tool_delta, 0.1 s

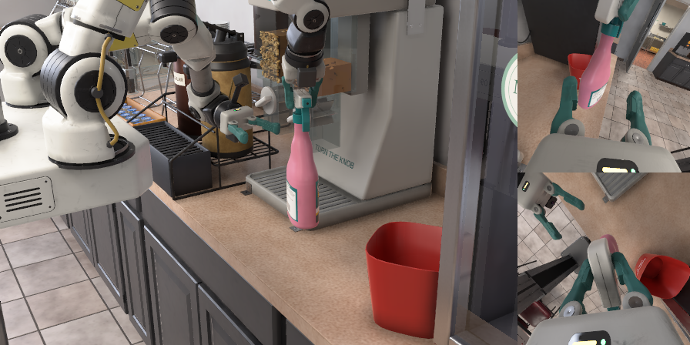R 70 354 1251, -5 93 36, 99 0 12, 23. L -12 445 1337, 63 12 -77, -78 -1 -63, 72. Camera 742, -1 37 93, 100 3 0

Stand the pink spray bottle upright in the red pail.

R487521481493500516490 L501500500500500500500
